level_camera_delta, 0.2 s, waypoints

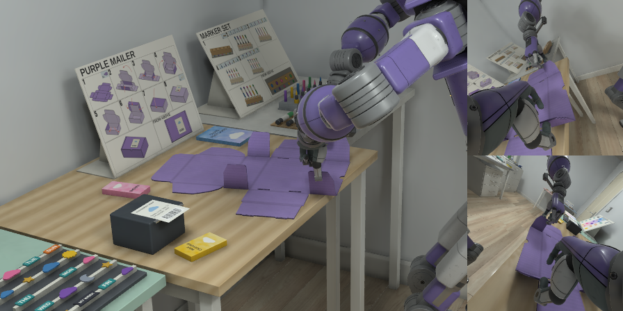R 228 713 1951, -5 99 -9, -51 -10 -85, 18, tips 18 24 104, 17 72 107, 6 43 74, -10 40 66. L 162 714 1716, 0 100 10, -2 10 -100, 18, tips 18 -24 105, 17 -72 107, 6 -44 74, -10 -40 66. Base. Camera 1548, -2 36 93, 100 5 0

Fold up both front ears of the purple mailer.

R494503477501499500497t501503500i500500500m500500500r500500500 L505501521501500500499t500499500i500500500m500500500r500500500 B500500500
